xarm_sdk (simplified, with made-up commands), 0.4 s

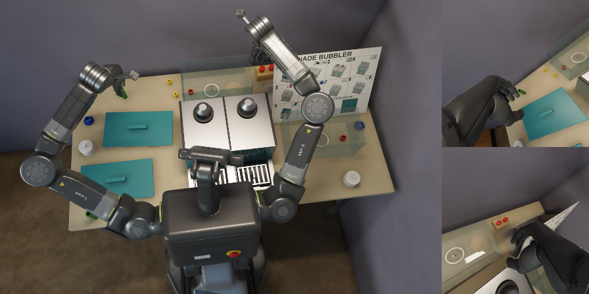R 627 -237 277, -14 28 -95, 49 -81 -31, 32, tips 15 23 125, 24 70 125, 6 71 125, -10 40 66, -21 39 60. L 547 259 311, -9 1 -100, -100 4 9, 28, tips 15 -25 125, 21 -68 125, 4 -68 125, -12 -68 122, -28 -71 109. Base. Camera -112 -1 1343, 36 -5 -93, -13 -99 1
right.set_servo_cartesian([626.9, -236.9, 277.0, -161.6, -1.4, 30.6])
right.set_gripper_position(285)
right.move_thumb(14.8, 23.3, 124.6)
right.move_index(23.7, 70.2, 125.2)
right.move_middle(6.1, 70.6, 125.3)
right.move_ring(-9.9, 40.0, 66.1)
right.move_little(-21.0, 39.2, 60.0)
left.set_servo_cartesian([546.9, 259.2, 311.4, 174.8, 0.1, -92.1])
left.set_gripper_position(247)
left.move_thumb(15.0, -25.3, 124.7)
left.move_index(21.2, -68.5, 125.4)
left.move_middle(4.0, -67.9, 125.0)
left.move_ring(-12.4, -68.4, 121.9)
left.move_little(-27.7, -70.8, 109.4)
base.move(0.0, 0.0, 0.0)

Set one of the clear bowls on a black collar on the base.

right.set_servo_cartesian([655.5, -232.0, 274.7, -159.6, -0.8, 13.4])
right.move_thumb(14.9, 23.0, 124.6)
right.move_index(23.7, 70.8, 125.2)
right.move_middle(6.1, 70.3, 124.9)
right.move_ring(-10.0, 39.9, 66.6)
right.move_little(-20.7, 39.2, 60.1)
left.set_servo_cartesian([547.0, 259.2, 311.3, 174.8, 0.1, -92.1])
left.set_gripper_position(248)
left.move_thumb(15.1, -25.6, 124.7)
left.move_index(21.4, -68.1, 125.4)
left.move_middle(4.1, -67.8, 125.0)
left.move_ring(-12.4, -68.5, 121.8)
left.move_little(-27.6, -70.3, 109.3)
